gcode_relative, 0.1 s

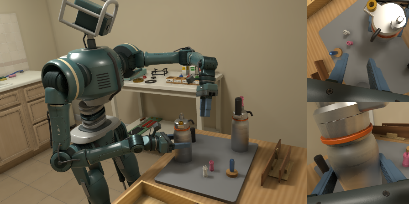R 450 34 104, 66 74 -16, 75 -66 0, 74. L 533 77 223, 6 -40 -92, -70 64 -32, 38. Base. Camera 909 -864 631, -52 79 -32, 85 53 -9

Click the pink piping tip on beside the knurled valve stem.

T1 G91 G1 X0.0 Y0.0 Z0.0 A0.0 B0.0 C0.0 S65.7
T2 G91 G1 X6.8 Y-1.9 Z-7.0 A-3.1 B4.3 C8.3 S37.9
